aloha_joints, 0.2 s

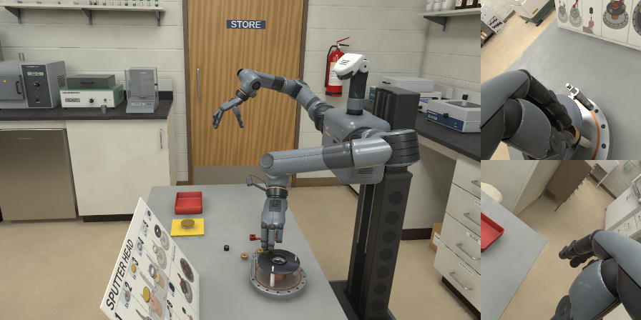R joints 72 101 -50 111 -88 71 -147, 521 -272 290, 0 -1 -100, 100 0 0, 96, tips 17 -13 122, 29 106 123, 6 107 125, -18 107 121. L joints 78 104 -86 117 -114 85 -70, 453 424 100, 0 -1 -100, -23 -97 1, 5, tips 17 -36 123, 24 -58 125, 6 -58 125, -13 -40 67. Torso joints 557. Base. Camera 636 1342 681, -10 -94 -33, -99 10 2
[1.368, 1.814, -1.508, 2.036, -1.993, 1.491, -1.218, 0.05, 0.017, -0.036, 0.123, 0.024, -0.058, 0.125, 0.006, -0.058, 0.125, -0.013, -0.040, 0.067, 1.262, 1.760, -0.880, 1.929, -1.541, 1.241, -2.568, 1.00, 0.017, -0.013, 0.122, 0.029, 0.106, 0.123, 0.006, 0.107, 0.125, -0.018, 0.107, 0.121, 0.557, 0.000, 0.000, 0.000]

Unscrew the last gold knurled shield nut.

[1.318, 2.010, -1.506, 2.146, -2.035, 1.112, -1.673, 0.06, 0.017, -0.036, 0.123, 0.024, -0.058, 0.125, 0.006, -0.058, 0.125, -0.013, -0.040, 0.067, 1.262, 1.759, -0.880, 1.929, -1.543, 1.241, -2.568, 1.00, 0.017, -0.013, 0.122, 0.029, 0.106, 0.124, 0.006, 0.107, 0.125, -0.018, 0.107, 0.121, 0.557, 0.000, 0.000, 0.000]
